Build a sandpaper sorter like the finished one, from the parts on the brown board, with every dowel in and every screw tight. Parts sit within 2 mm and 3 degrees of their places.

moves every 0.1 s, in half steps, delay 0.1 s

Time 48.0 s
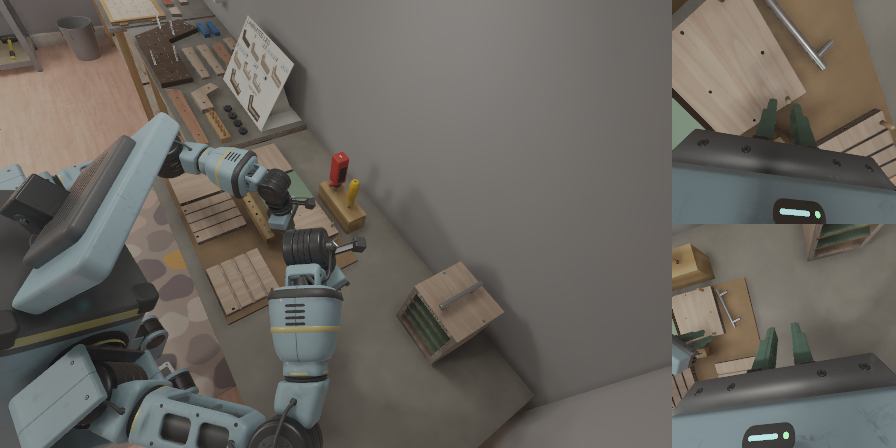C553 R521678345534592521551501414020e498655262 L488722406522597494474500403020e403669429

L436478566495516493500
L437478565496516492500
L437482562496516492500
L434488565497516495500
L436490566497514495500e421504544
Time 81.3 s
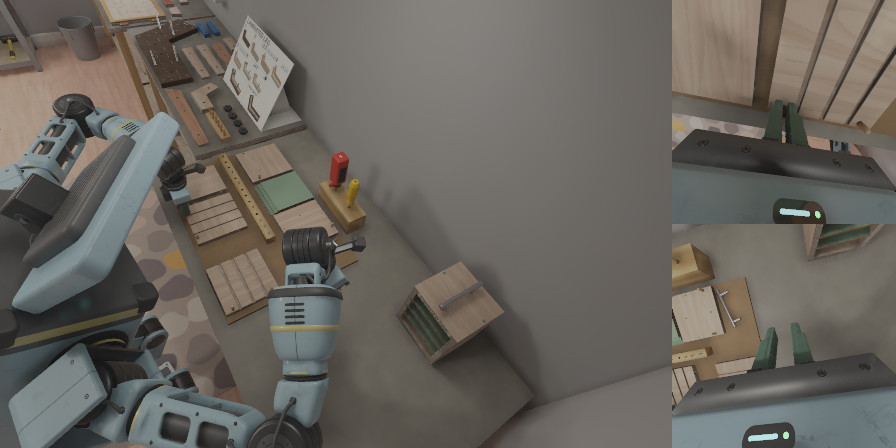C553 R521677346534592521551500414020e498655262 L404729427501600500552500414006e335669462

L515500476
L513500477
L509500486
L504500495
hold
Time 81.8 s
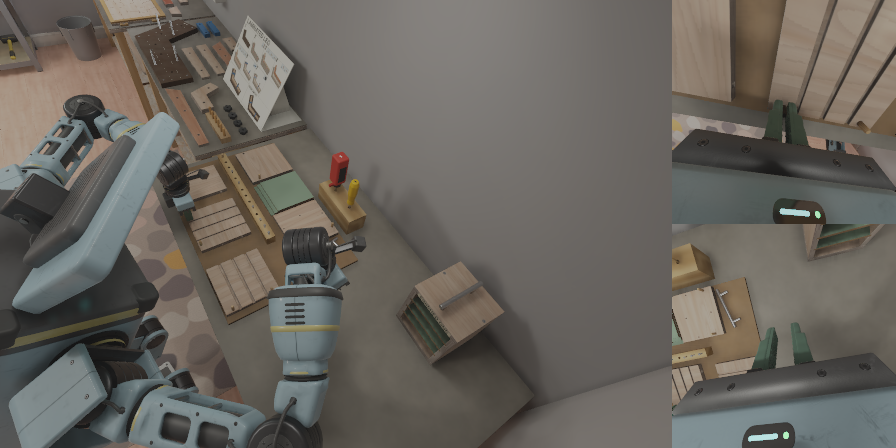C553 R521677346534592521551500414020e498655262 L407729422501600500552500414006e341669462

hold
hold
hold
L500500500500500500514
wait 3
L500496500
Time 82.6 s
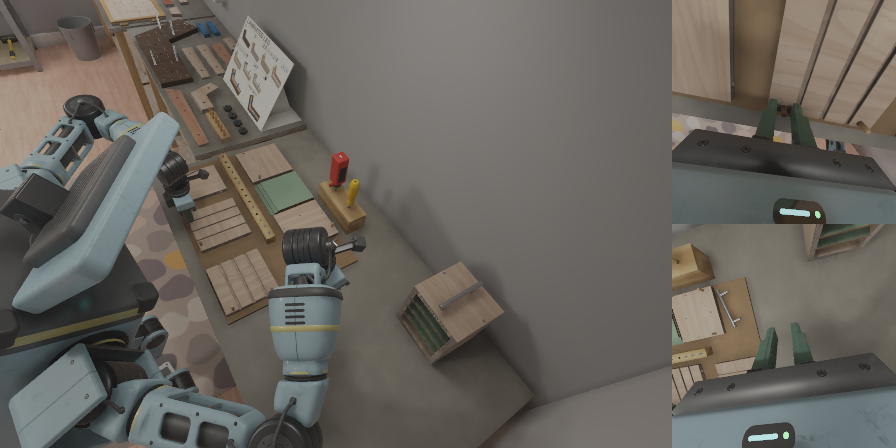C553 R521678346534592521551500414020e498655262 L407729422501600500552500414020e341669462

L500482500
L500464503
L503444515501500498500
L508432535503500497500e483468499
L514454565502500494500e473478499
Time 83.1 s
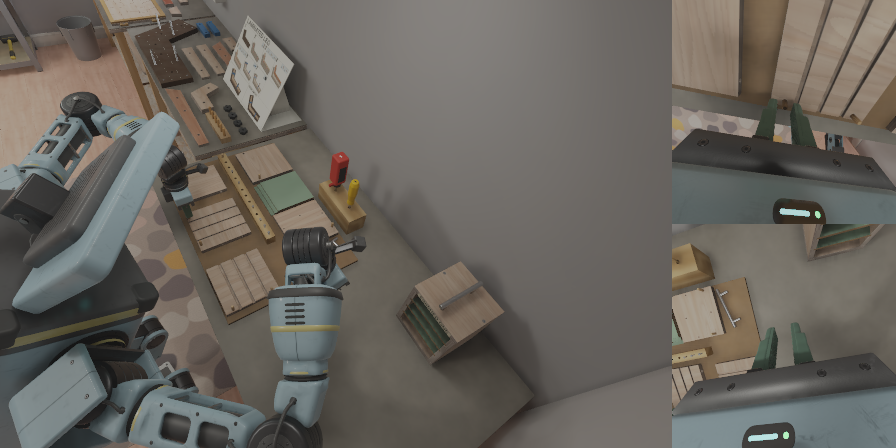C553 R521678346534592521551500414020e498655262 L407722424501600501552500414020e340666462

L517484591503500493500
L518500605505500494500
L519500603505500494500
L521500602506500492500
L519500603506500492500
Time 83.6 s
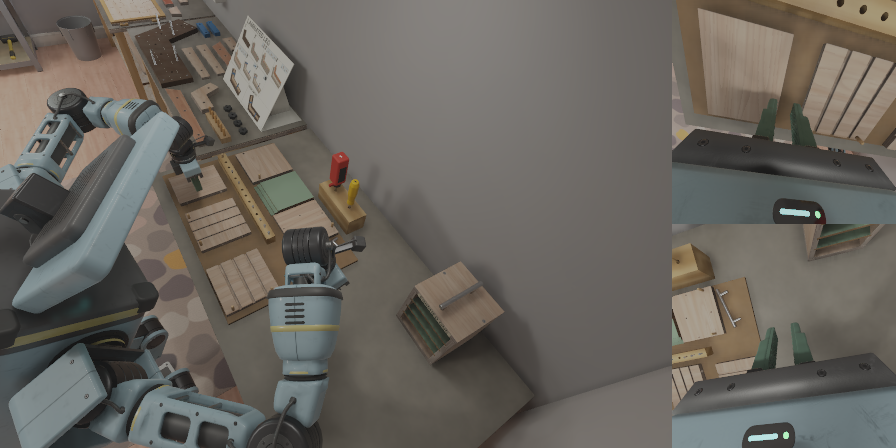C553 R521678346534592521551500414020e498655262 L412716447507600504552499414020e333665462

L518500605506500492500e500500500
L519502603505500491500e500498500
L521500602505500491500
L521502602505498494500
L518510589505498494500
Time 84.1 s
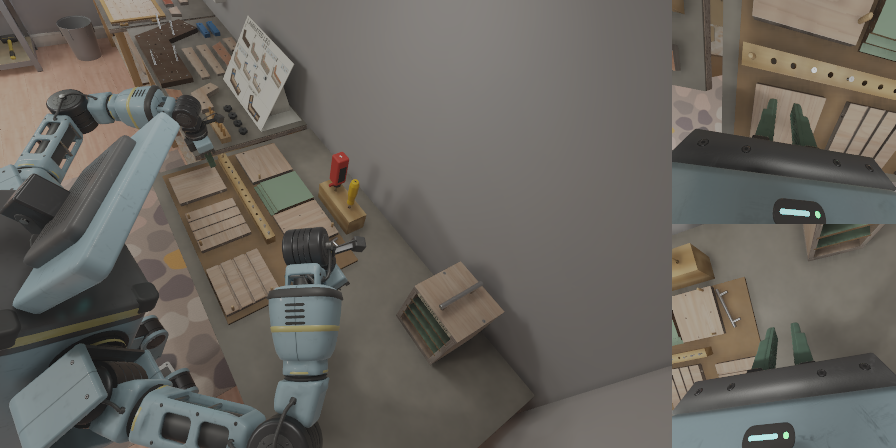C553 R521678346534592521551500414020e498655262 L418716475515599508552499414020e333666462

L515518571505500494500
L510514544
L505508522
hold
L502500501501500498500
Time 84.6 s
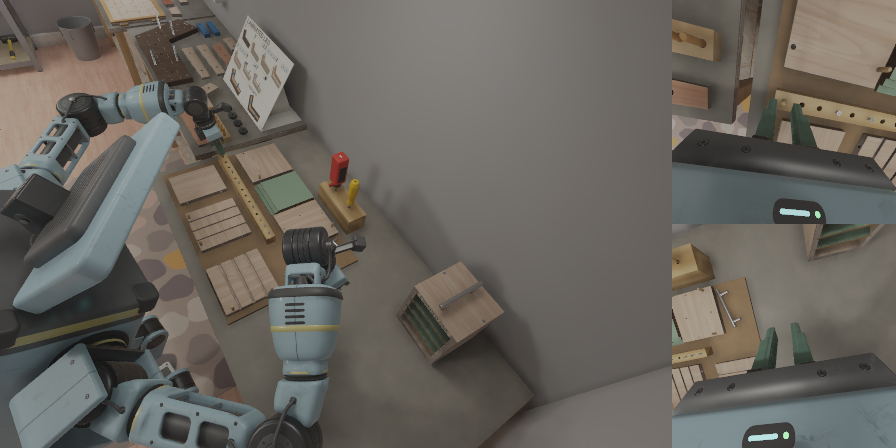C553 R521678346534592521551500414020e498655262 L421719491518598510552499415020e337669462

hold
hold
hold
L503514500
L506526499501500498500
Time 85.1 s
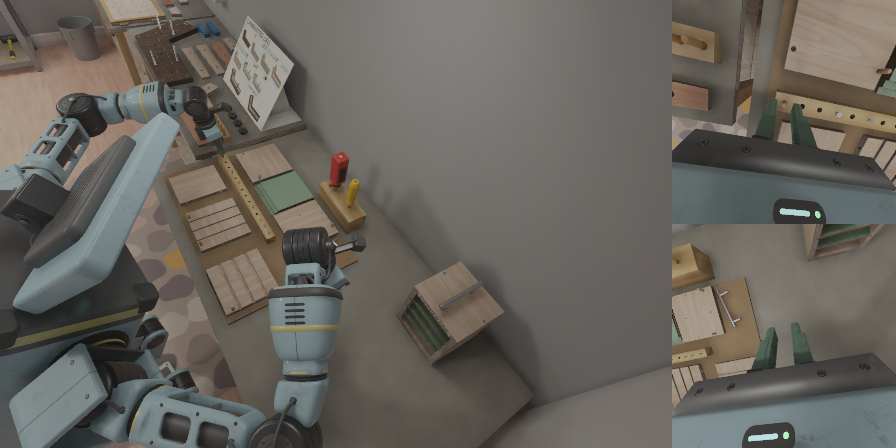C553 R521678346534592521551500414020e498655262 L421719492519598511552499415020e337669462

L504528498
L501520498
L500510500
L500504500
hold
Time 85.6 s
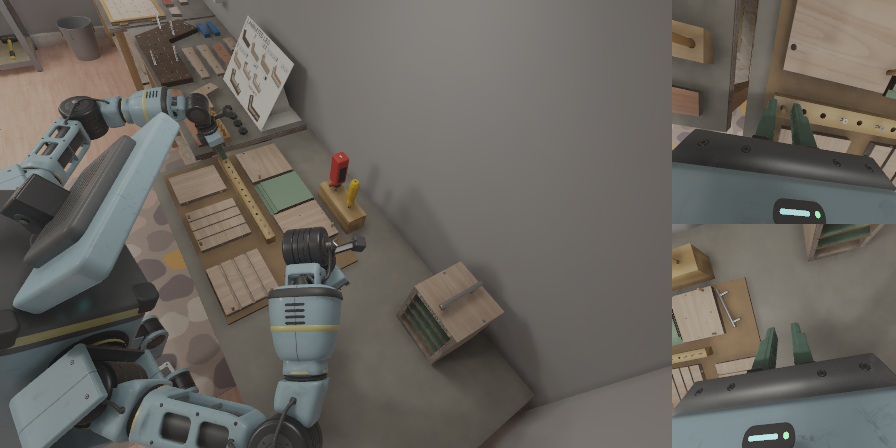C553 R521678346534592521551500414020e498655262 L422724491520597511552500415020e337671462

L500500500500500500480
hold
hold
hold
L500496500
L500480500e498484499
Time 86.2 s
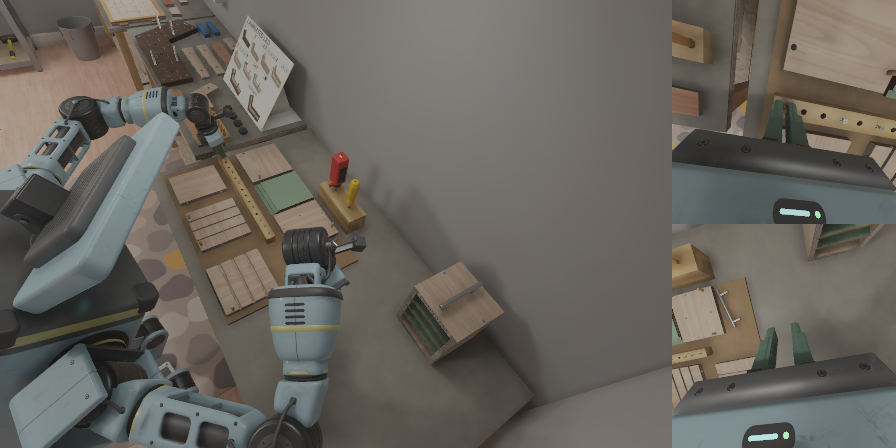C553 R521678346534592521551500414020e498655262 L422724491520597511552500415006e337671462

L505464504
L534470522
L563492540
L572512548
L563524543
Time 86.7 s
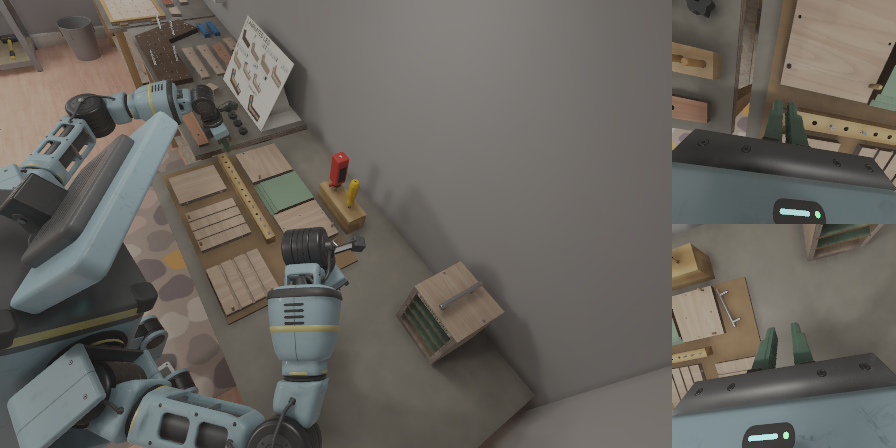C553 R520677346534592521551500414020e498654262 L429719496519597511552499414006e346668462

L540520530
L519508515
L505502507
L502502501
hold
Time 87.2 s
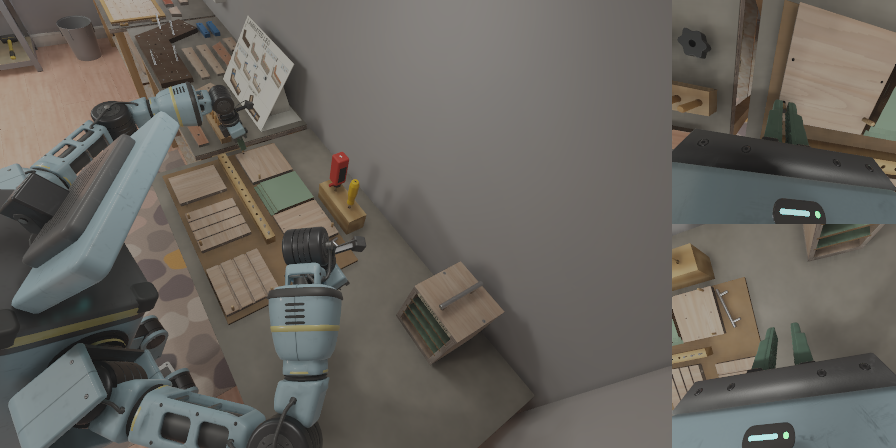C553 R521678346534592521551500414020e498654262 L438722502520597511552499415006e359670459

L500500500
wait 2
L501504498
L503510500
L503512500
L500510500
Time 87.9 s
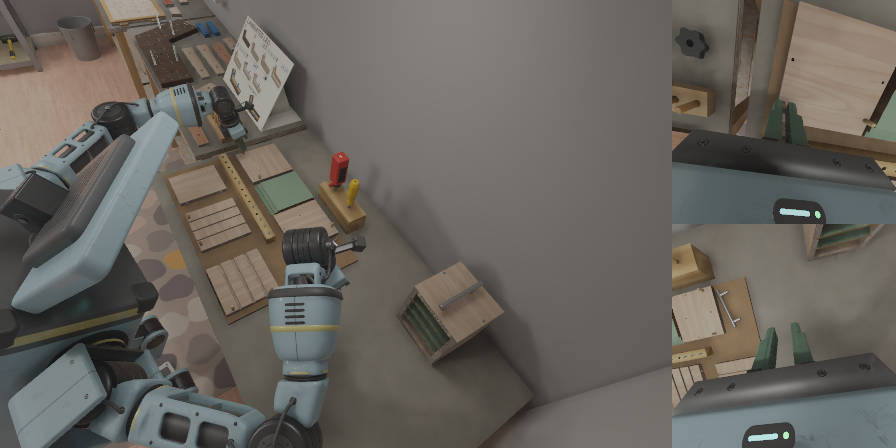C553 R521678346534592521551500414020e498654262 L439723502519597511552499415006e360671459

L500510500
L500510500
hold
hold
hold
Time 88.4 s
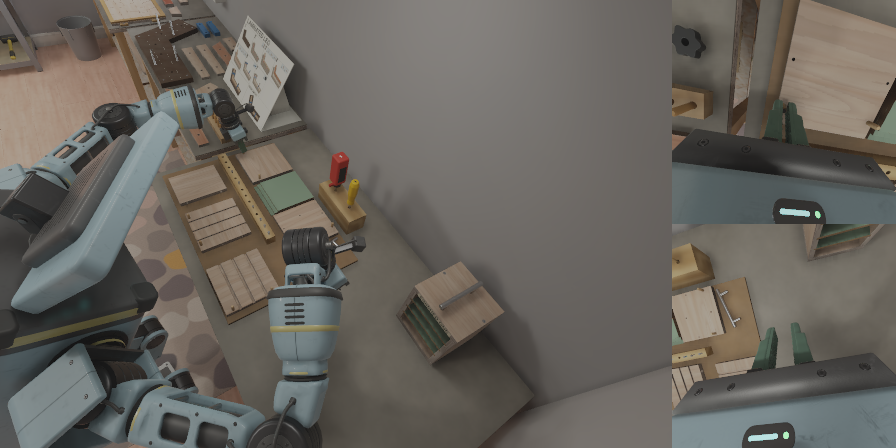C553 R520677346534592521551500414020e498654262 L439725502520597511552499415006e360672459

hold
L500510500
L500514500
L500518500
L500522500
L500526500
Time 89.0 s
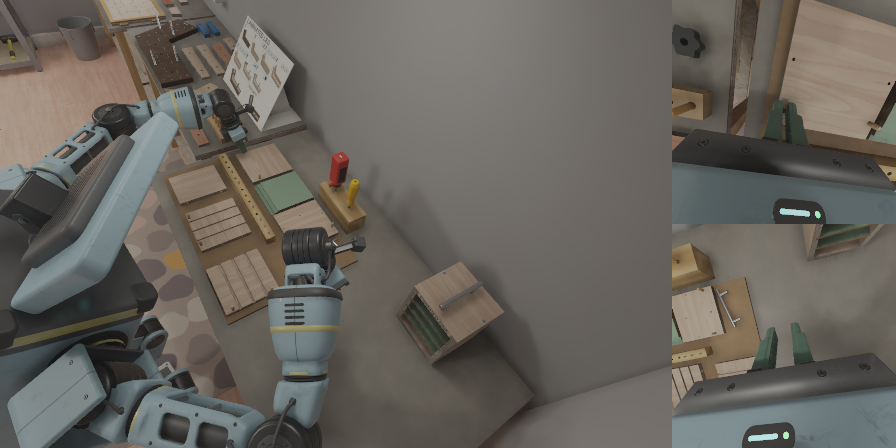C553 R520677346534591521551500414020e498654262 L439726502520597512552499415006e360672459

L500528500
L500530500e503504500
L500534500
hold
hold
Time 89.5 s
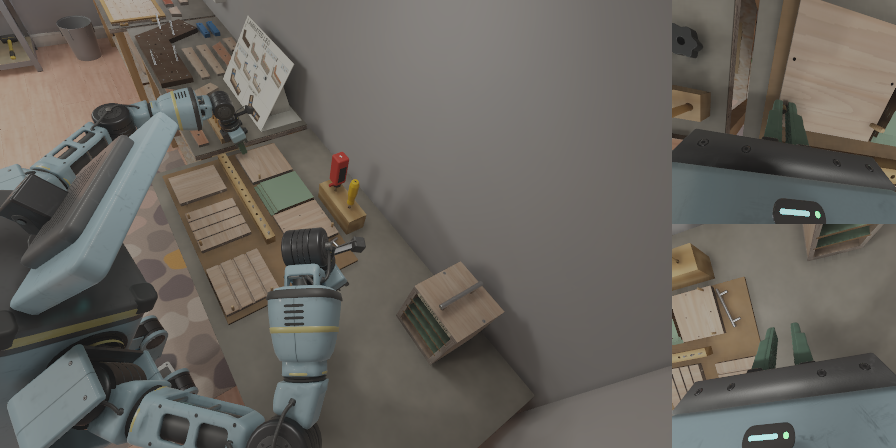C553 R520677345534591521551500414020e498655262 L439727502521597512552500415007e359672459

hold
L498514499
L498502499497500503514
L498500499
hold
hold
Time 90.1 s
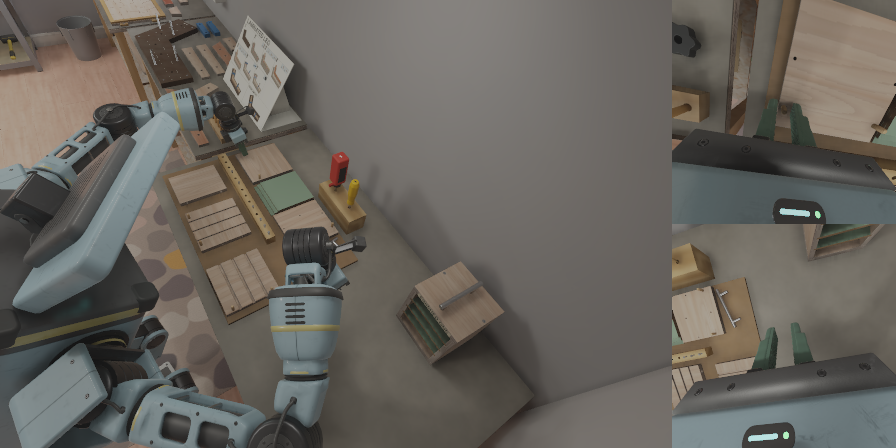C553 R521678346534592521551500414020e498655262 L439728502519597511552499415020e360672459

L500496500
L502482501
R495504503500496500494 L500466497500502500530
R465516521494480501500 L489456476500516503500
R433530541489464501500 L480450455501530506500
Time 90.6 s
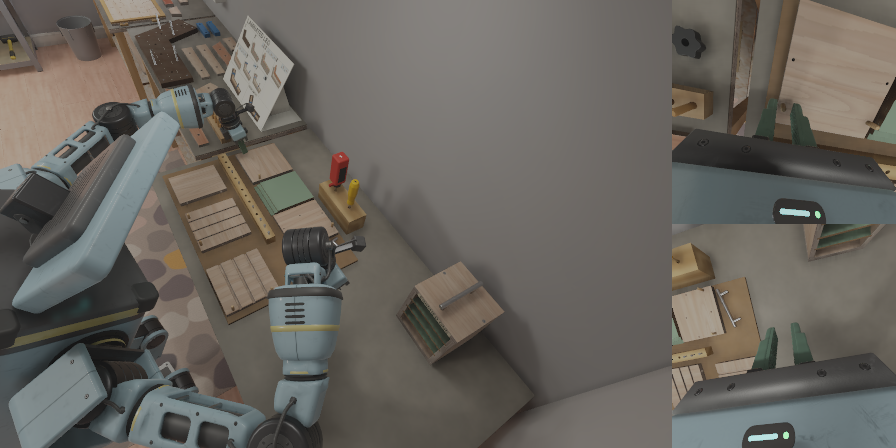C553 R519678346534592522554500416014e498655263 L438723501519598511550500414032e358670460

R417536551487456503500e507494539 L474452446502536507500
R416538553487456503500 L474454443501538506500
R417536551487456503500 L474460440501538506500e462478505
R417538551487454503500 L472464439499536507500e465478502
R416538550487454503500 L470472435499536507500e469484503
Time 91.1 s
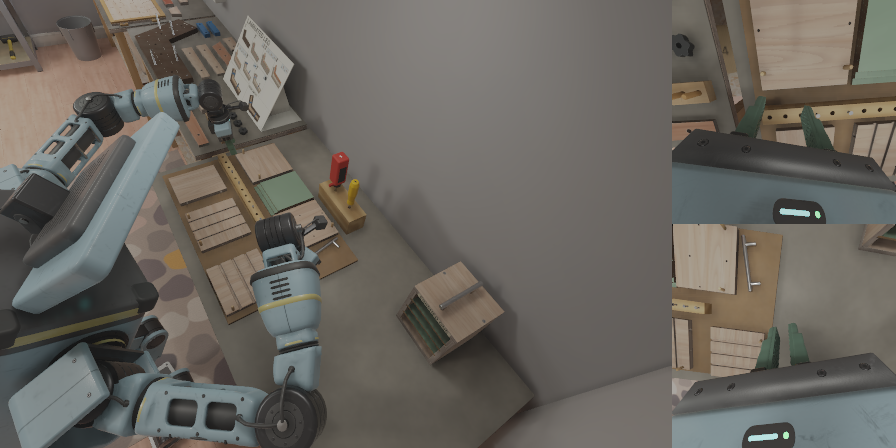C553 R500687359524594522580493441014e500654274 L432711488517598507522503402050e349665461

R417536551489456501500 L470478432501538506500
R417538551487456503500 L467490430499538507500
R417538551489456504500 L467494430499536507500
R419538550489456504500e491506578 L467498430499536507500
R418536547487454503500e486504581 L467500430501538506500
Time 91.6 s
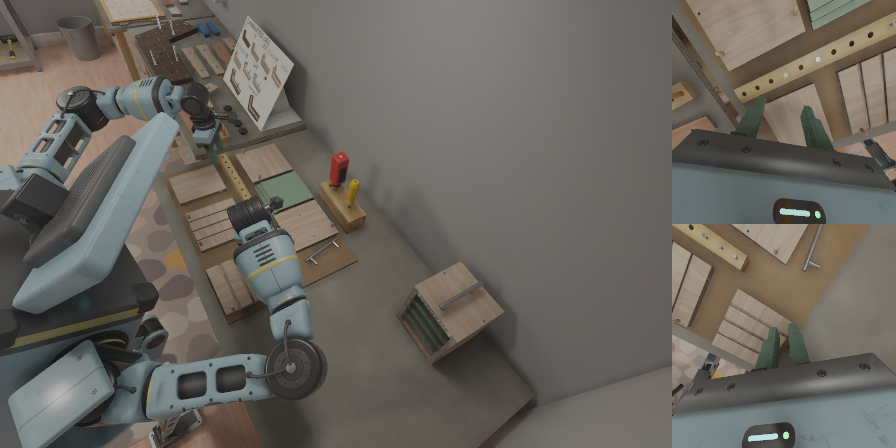C553 R477697373513597519598491480014e500656293 L423706469513599503487504401050e340663462

R418534547487454503500e479506586 L467504430501538506500
R419536550489456501500e476514586 L469510431501536508500
R419536550489456501500e470516589 L469514431501536508500
R420536548489456504500e464514586 L470520432499536507500
R420538548487456503500e456514586 L469528434499538507500
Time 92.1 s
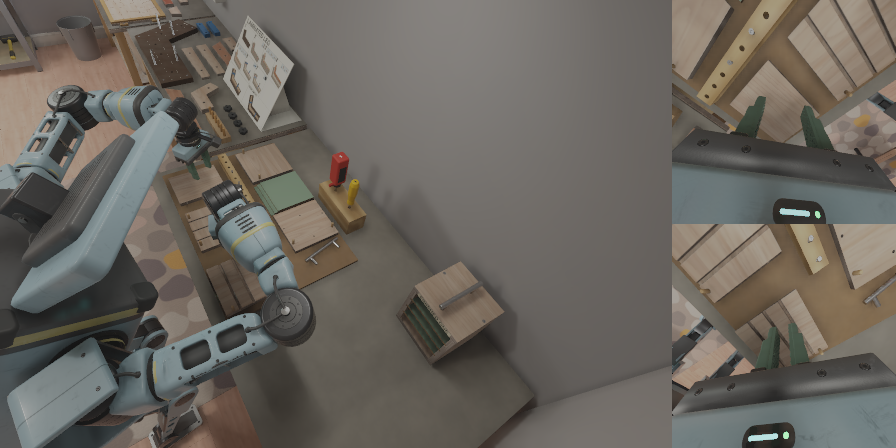C553 R455707387505599511597493523014e494658317 L414708450507600501453504412050e334663462

R419536550487456503500 L469530436501538506500
R420536548489456501500 L469534436501536506500
R425534545490458502500 L473534442499534507500
R455520528495474503500 L484520466499522504500
R485506509 L494508488
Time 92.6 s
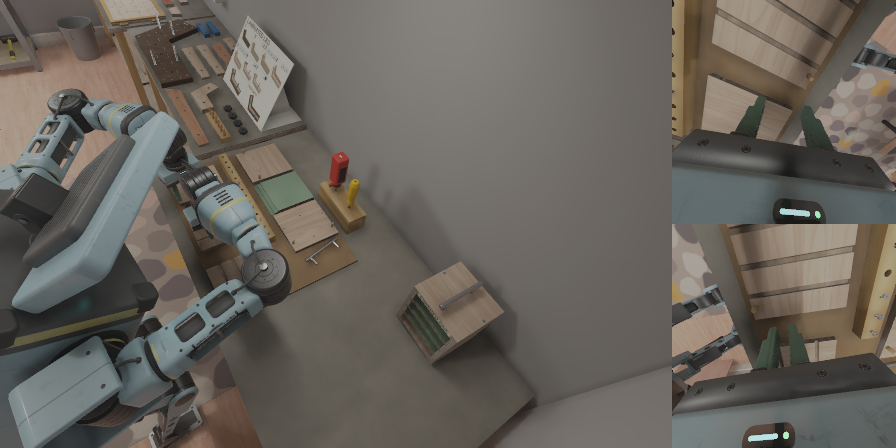C553 R433717400500600500579500561014e480663339 L406716433501600500426501433050e334666462

R500500500
hold
hold
hold
L502500501
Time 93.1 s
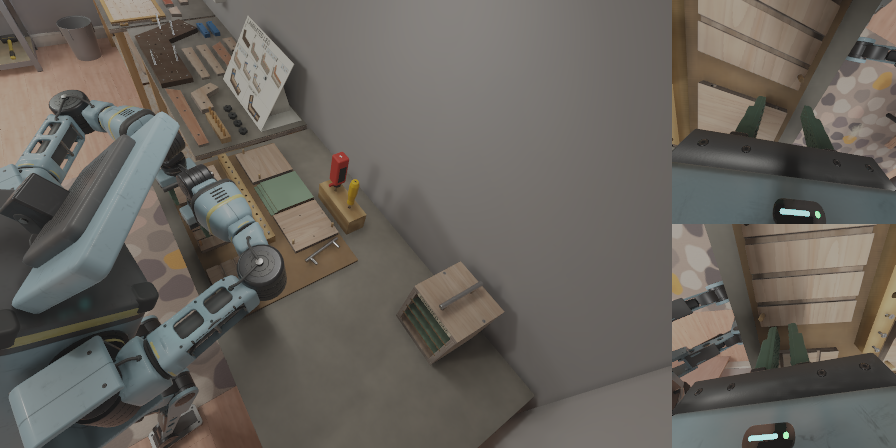C553 R431718401499600500577501564014e479664341 L405717432501600500424500435050e334666462

hold
L502500501
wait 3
B501501500
B501504498
B501509496
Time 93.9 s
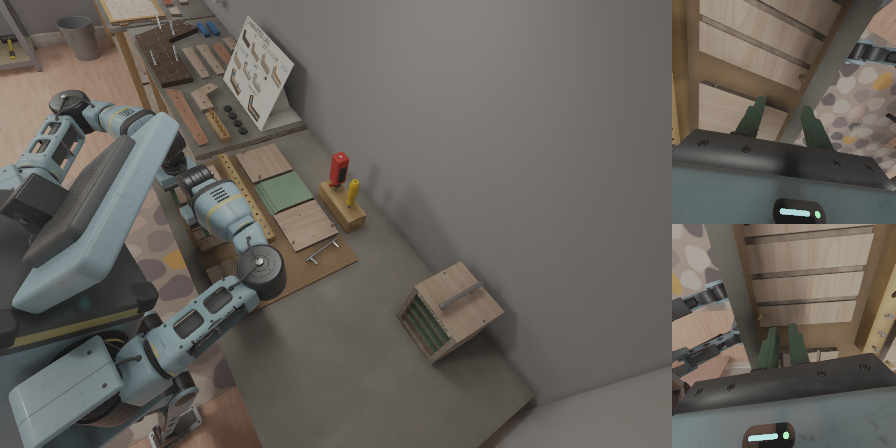C553 R431718401499600500577501564014e479664341 L405717432501600500424500435050e334666462

B502514495
B503519494
B504524492
B504527490
B505530489
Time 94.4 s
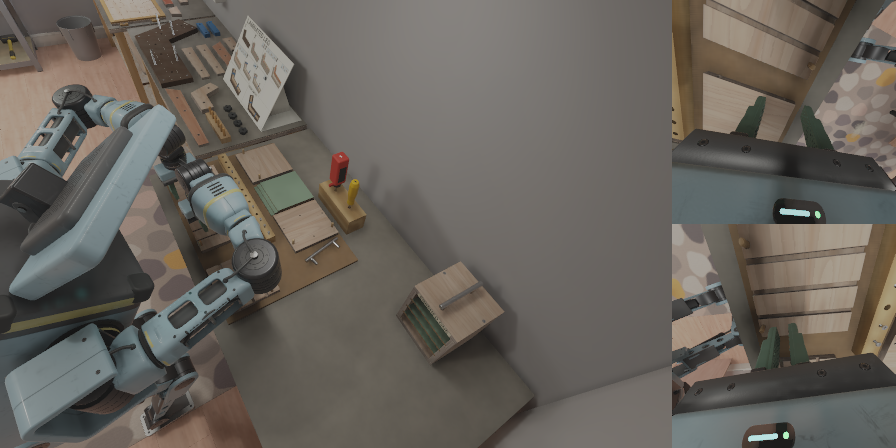C553 R429718407499600500578501562014e475664346 L404717438501600500422500437050e332666470

B505532488
B506535487
B506536486
B506537486
B506537487
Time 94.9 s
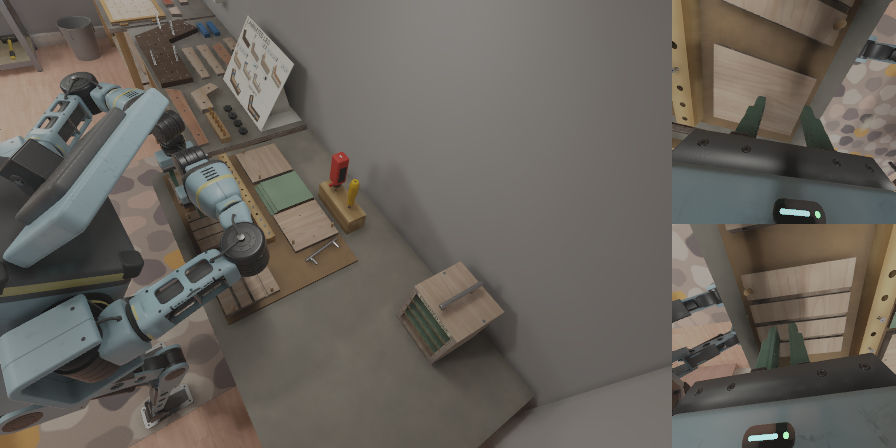C553 R423718420499600500581501558014e467664356 L400717452501600500420500441050e330666487

B506536487
B506535487
B505533488
B505530489
B505527490
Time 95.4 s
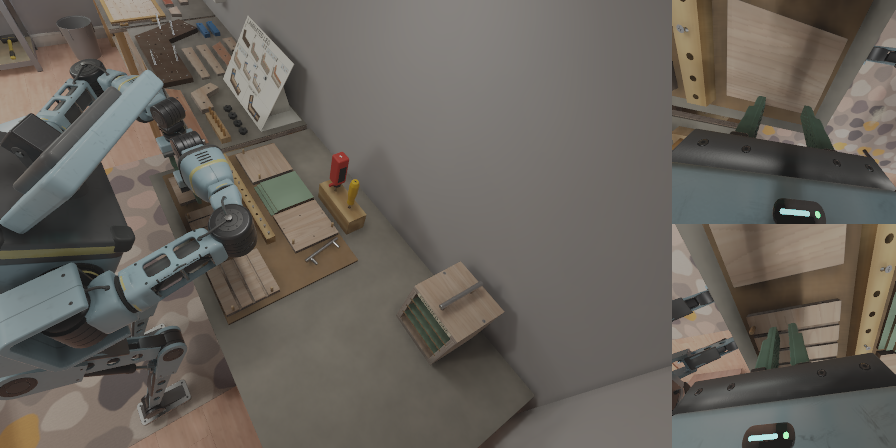C553 R418718434499600500584501554014e459664368 L396717467501600500417500445050e329666505

B504523491
B503519493
B502515494
B501511496
hold
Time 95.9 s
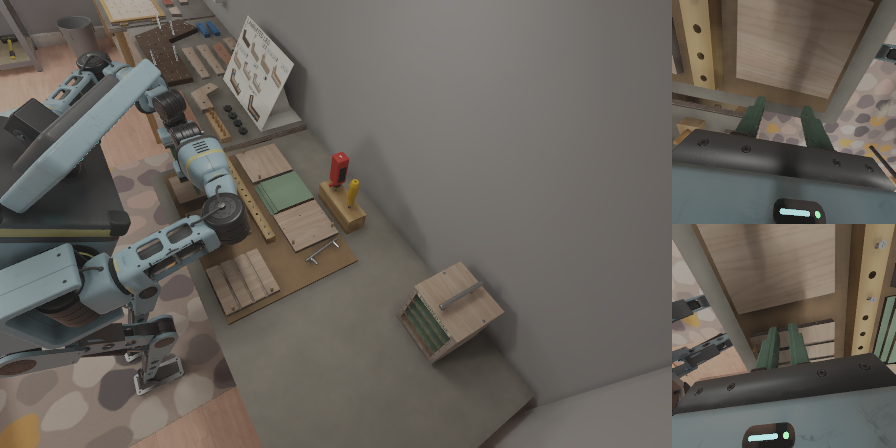C553 R415718443499600500586501552014e453664376 L395717477501600500415500447050e328666518

hold
hold
hold
hold
hold
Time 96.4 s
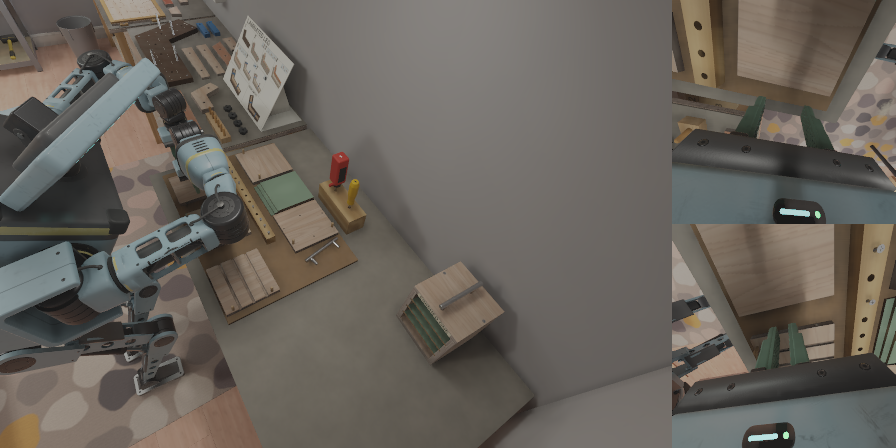C553 R415718443499600500586501552014e453664376 L394717477501600500415500448050e328666518

hold
hold
R501500498 L501500498
R504500498 L503500497
hold
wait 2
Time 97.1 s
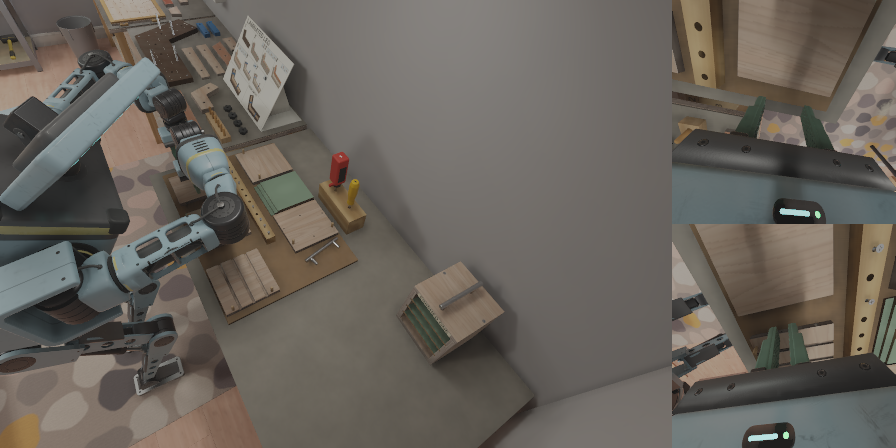C553 R416718443499600500586501552014e454664375 L395717477501600500415500448050e329666518

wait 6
R499520502 L498520499
R499542504500500497500 L497542500
R499552507 L497552503
R499548507 L497550503
R499540504 L497542500
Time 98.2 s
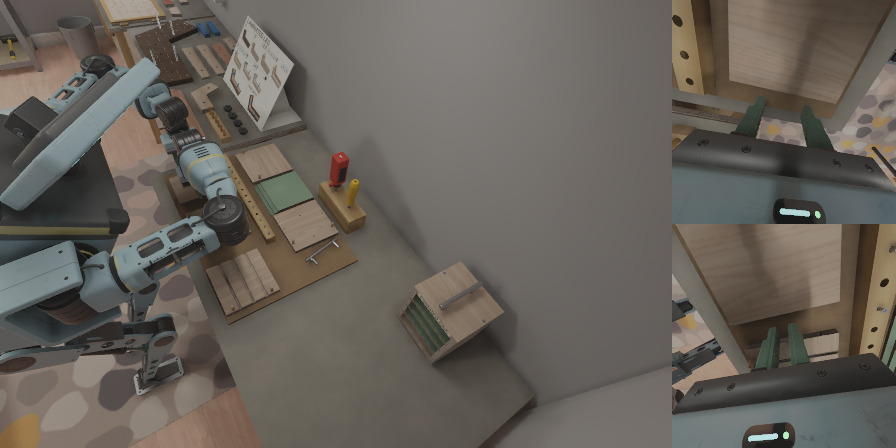C553 R416726444500600499586500551014e453668377 L394726477501600500415500448050e328670518

R499528504 L500530500
R499520504 L501520498
R497514503 L503514497
R496508505 L505508494
R495502506 L506502492
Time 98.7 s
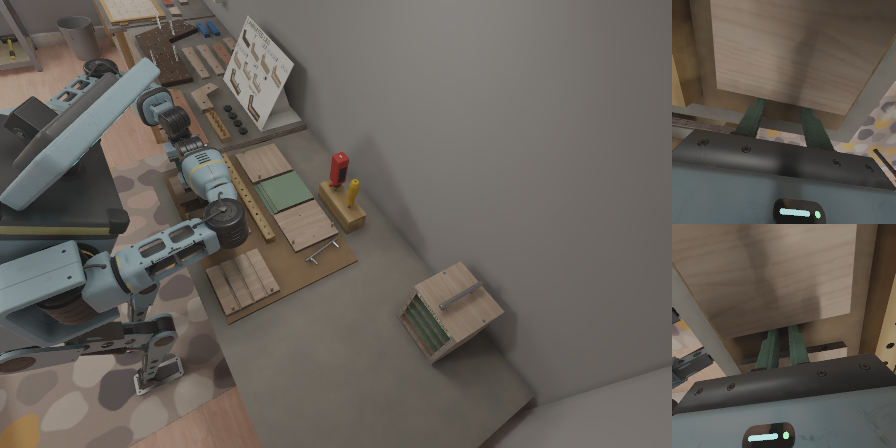C553 R415733445501600500586500552014e453673378 L395732476501600500415500448050e329673518

R495500509 L505500491
R494498511 L506498489
hold
R491500511
hold
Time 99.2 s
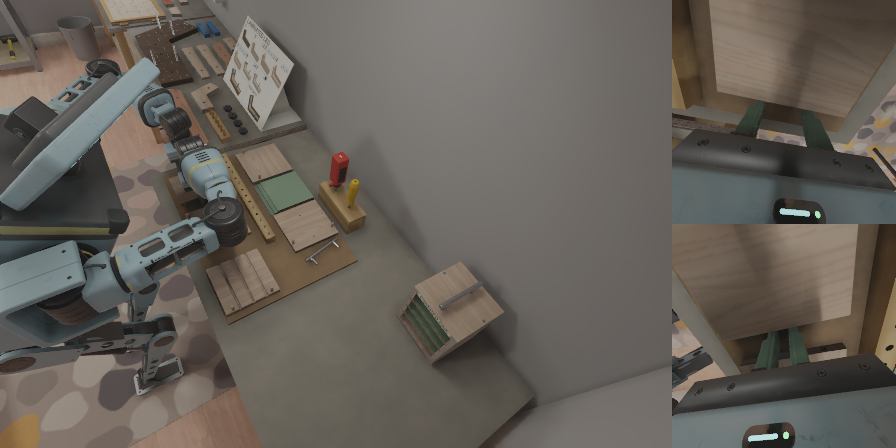C553 R415733445501600498586500552014e452673379 L395733476500600501415500447050e330674518

hold
R491494511 L506494489
R491488511 L506488489
R491472511e497478503 L507472488e503482500
R492454509 L507454488
R492430509 L507432488
R496418505 L511420483497500497500
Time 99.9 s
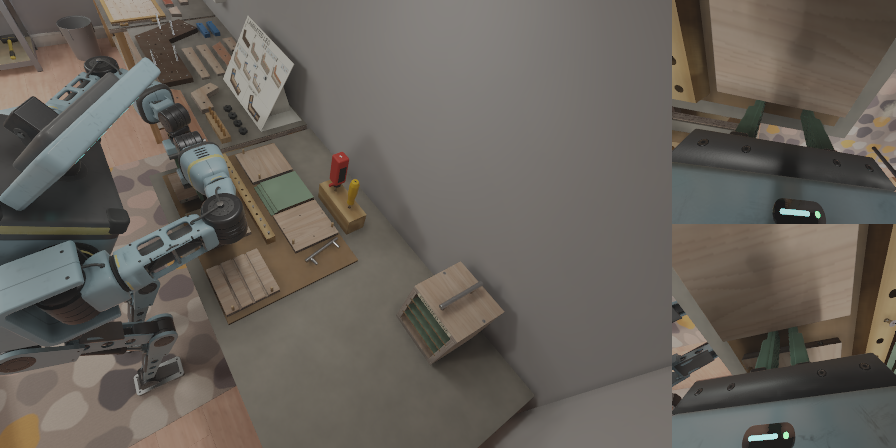C553 R415726445501600498586500552014e452667379 L395726476499600501415500447050e330669518

R513426487504498501500 L525428463495498496500
R532446467504496501500 L542446442495496496500
R546470452505496504500 L556470427497496497500e582472479
R550488445505494504500 L563488419497496497500
R551496443e538498425 L562496417497496497500
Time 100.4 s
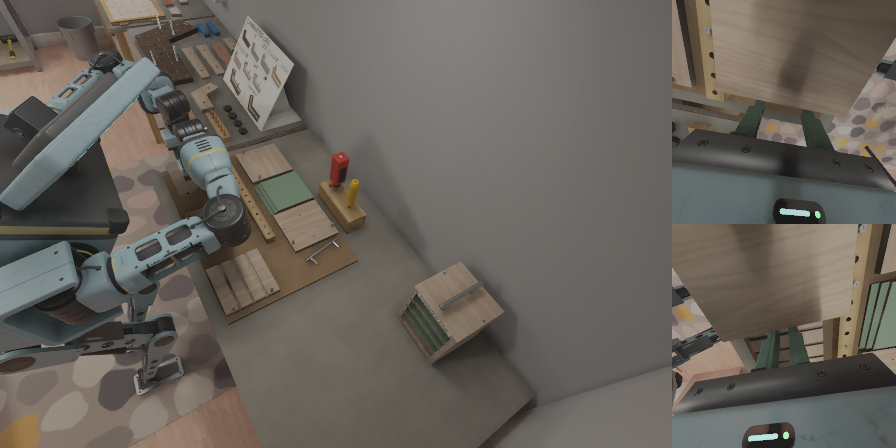C553 R423713437502600498584499553014e457662370 L402712468500600501417500445050e341663515

R551496443503496503500 L562496417495496496500
R551496443503494503500 L564496418495494496500
R551496441505494504500 L564498418
R551496441505494504500 L565496416495496496500e580494446
R549496442503494503500 L564496418495494496500e574488444
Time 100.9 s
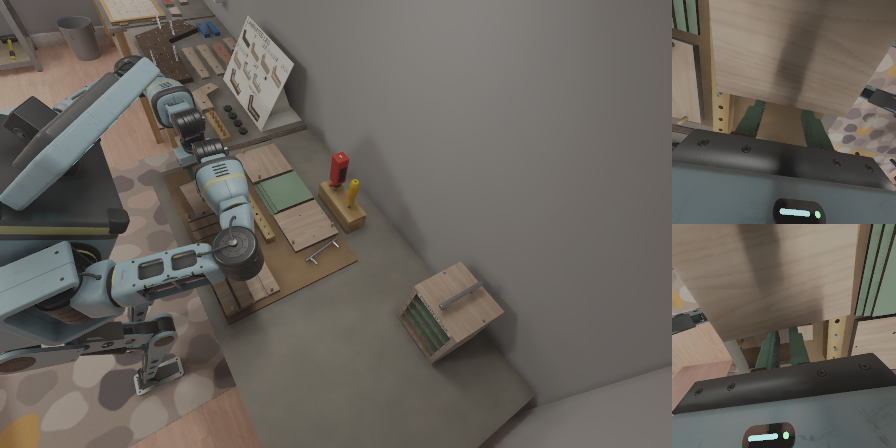C553 R439712419502600499582499558014e466663348 L416712449499600501419500441051e364661504

R549498442e510502424 L564496418495494496500
R549498442503496503500e506500423 L564496418497494495500
R551496443503494503500 L564496418497494495500
R549498442503494503500 L564498418495494496500
R549498442503494503500 L564496418495494496500
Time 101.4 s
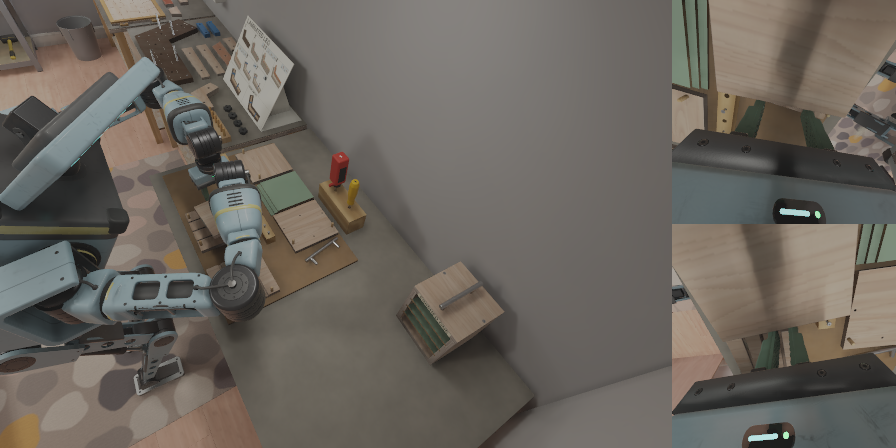C553 R457712399502600498579500561014e468665322 L432712427499600501422500438051e385659484

R548498444503494503500 L564496418497494495500
R549498442503494503500 L565496416497492495500
R544498448503494503500e488502442 L560496423
R524498470 L541496446
hold
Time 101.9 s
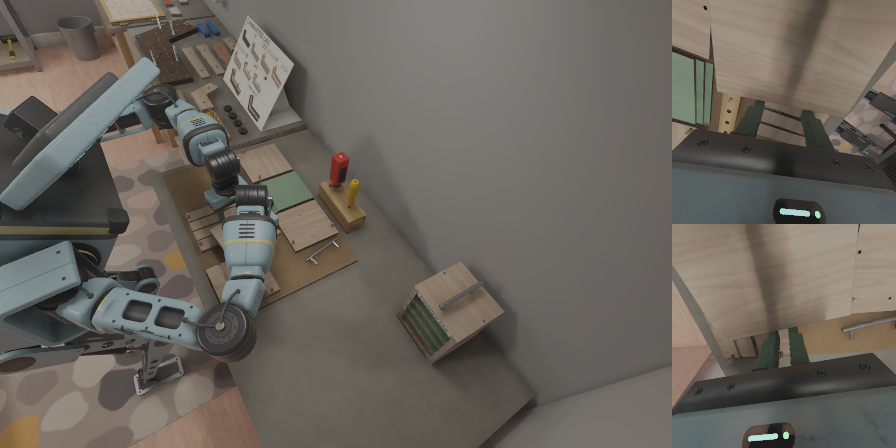C553 R471712383502600498576500564014e466667307 L446712411498600501424500435051e395660468

hold
hold
R490498510
hold
B500499500
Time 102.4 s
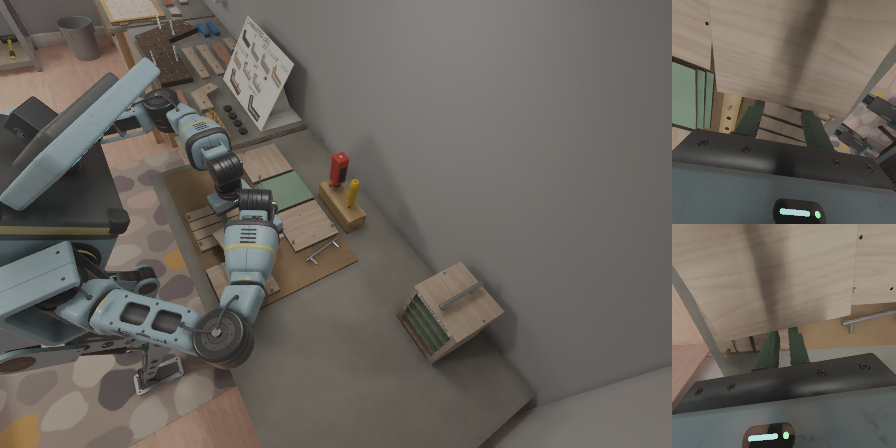C553 R473712381502600498576499565014e466666306 L447712409499600501425500434051e396660465

B500498500
B501496500
B501494500
B501493500
B501492500
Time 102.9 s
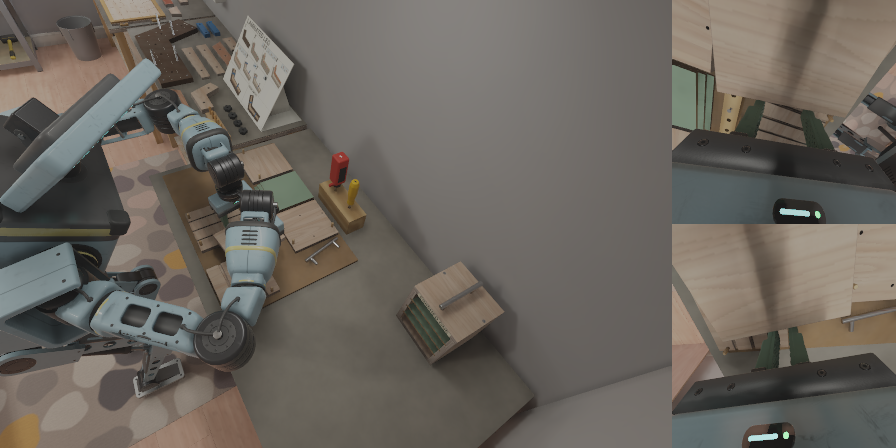C553 R474712380502600498576499565014e467666304 L448712407499600501425500434051e397660464

B501491500
B501491500
B501490500
B501490500
B501490500
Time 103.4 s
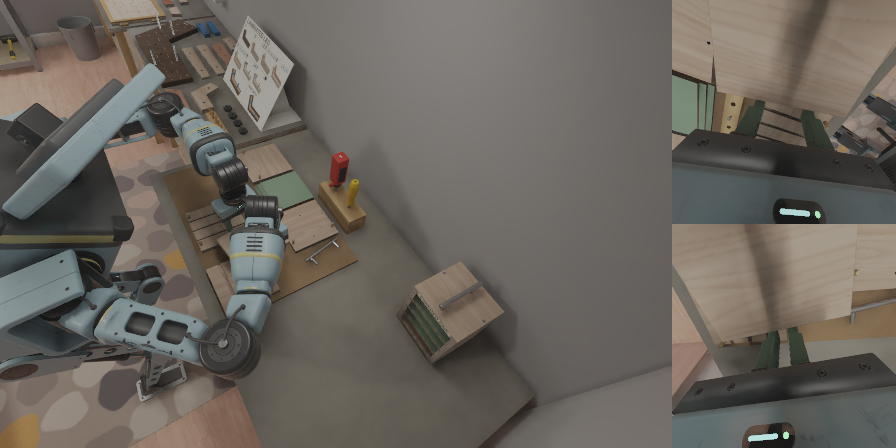C553 R477712376502600498576499565014e470666301 L451712404499600501425500434051e400660460

B501490500
B501491500
B501492500
B501494500
B501495500
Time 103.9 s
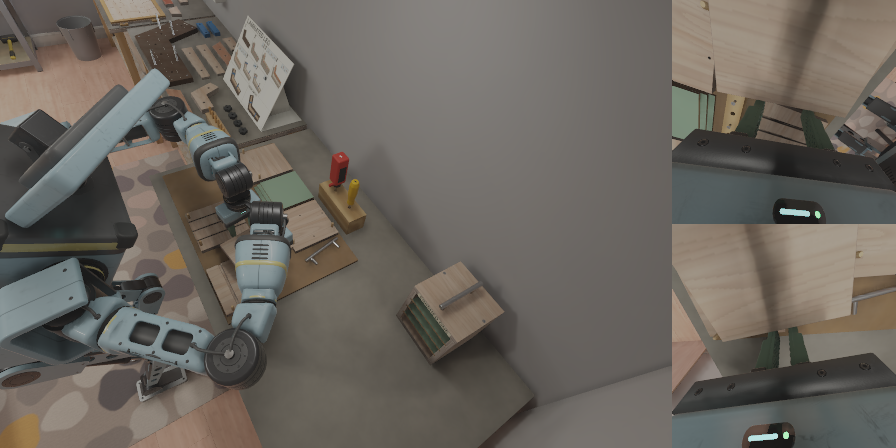C553 R480712372502600498576499565014e473666297 L454712399499600501425500434051e403660456

B501496500
hold
hold
B500499500
hold
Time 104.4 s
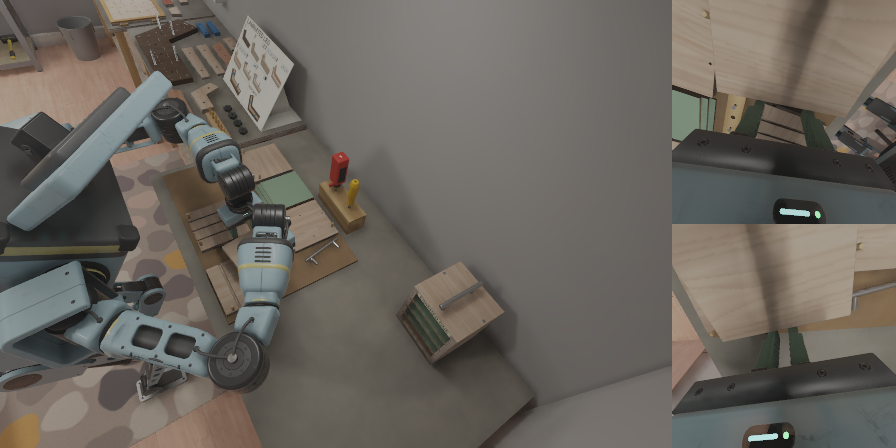C553 R481712371502600498576499565014e474666295 L456712398499600501425500434051e404660455

B500498500
B500497500
B501497500
B501496500
B500496500
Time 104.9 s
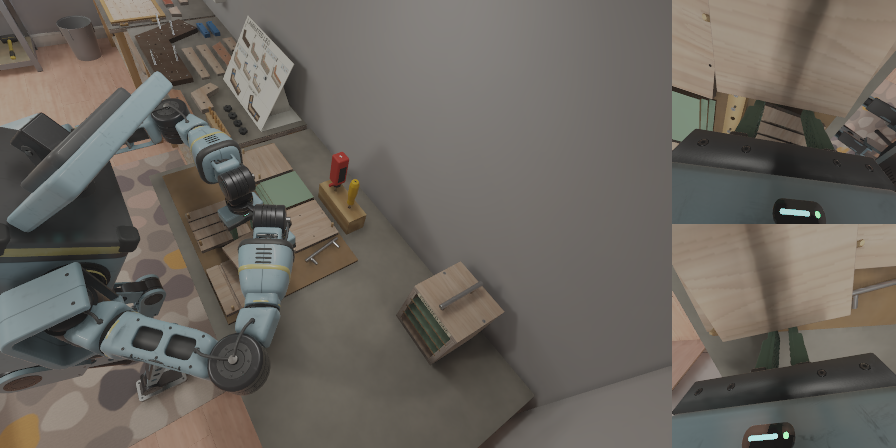C553 R482712370502600498576499565014e475666295 L456712397499600501425500434051e405660454

B500495500
B501494500
B501494500
B501493500
B501493500
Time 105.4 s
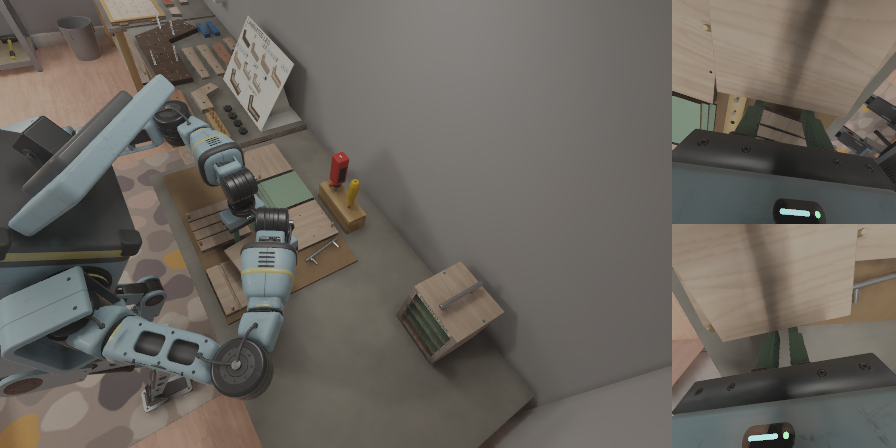C553 R484712368502600498576499565014e476666292 L458712395499600501425500434051e406660452

B501492500
B501492500
B501491500
B501491500
B501491500
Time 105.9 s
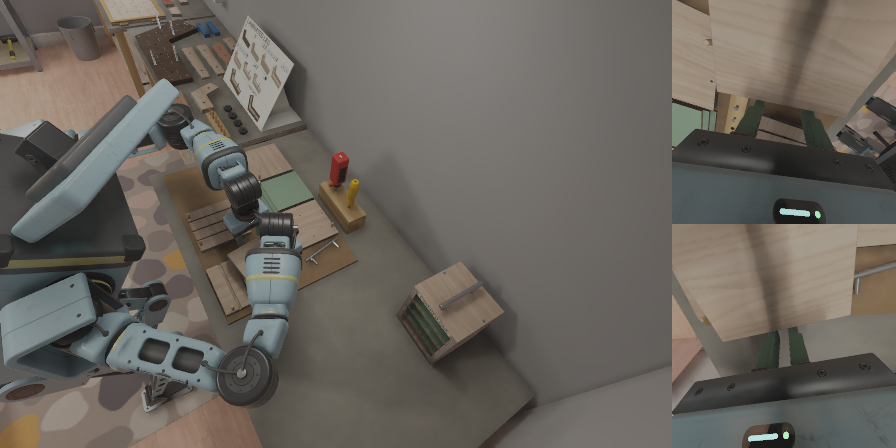C553 R486712364502600498576499565014e479666289 L461712392499600501425500434051e409660449

B501490500
B501490500
B502490500
B502490499
B501489500
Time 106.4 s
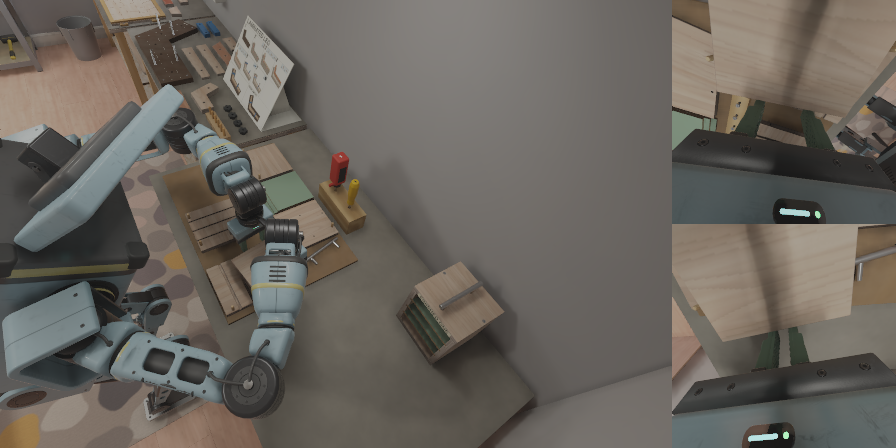C553 R490712360502600498576499565014e483666284 L465712387499600501425500434051e413660444

B501489500
B501489500
B502489500
B502489500
B501489500
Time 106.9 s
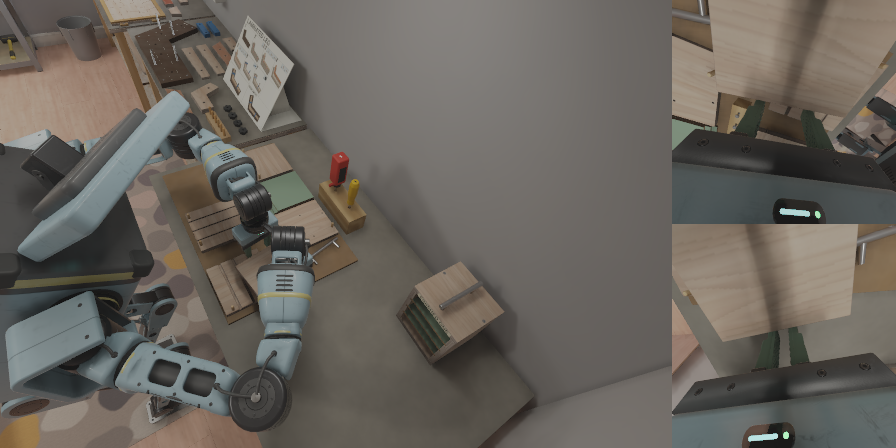C553 R493712355502600498576499565014e486666280 L468712383499600501425500434051e416660440

B501490500
B501490500
B501490500
B501489500
B502490500
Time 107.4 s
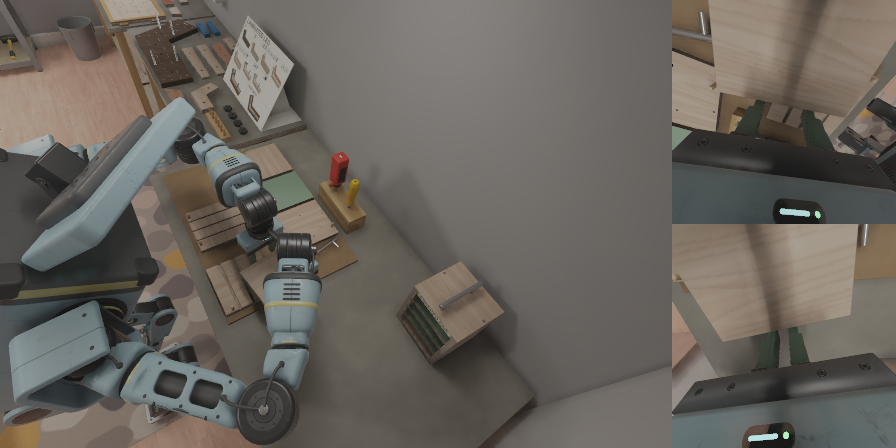C553 R497712351502600498576499565014e490666275 L471712379499600501425500434051e420660435

B502490500
B501491500
B501491500
B501491500
B501492500
